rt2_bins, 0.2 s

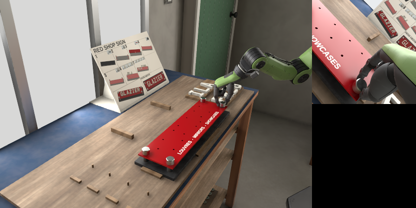R 575 -375 68, 0 0 -100, 74 -68 0, 5, tips 6 32 125, 23 59 126, 6 45 69, -10 42 62. Base. Camera 1312 390 579, -43 -78 -45, -88 48 1

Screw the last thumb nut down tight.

0 128 128 128 128 128 128 255 129 129 128 126 129 128 128 128 128 128 128 128 128 128 128
